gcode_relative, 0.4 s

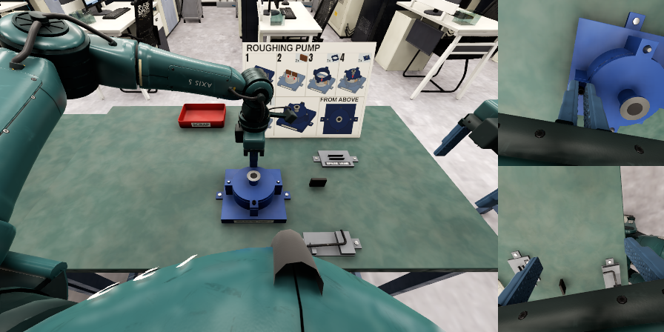R 407 -338 195, 0 0 -100, -99 -17 0, 110. L 481 64 78, -1 -1 -100, -99 -14 1, 9. Base. Head 10 49. Camera 106 13 487, 65 11 -75, 17 -99 0

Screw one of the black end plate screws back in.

T1 G91 G1 X0.0 Y0.0 Z0.0 A0.0 B0.0 C0.0 S110.0
T2 G91 G1 X0.0 Y0.0 Z-0.1 A-0.6 B-0.1 C-50.4 S0.0
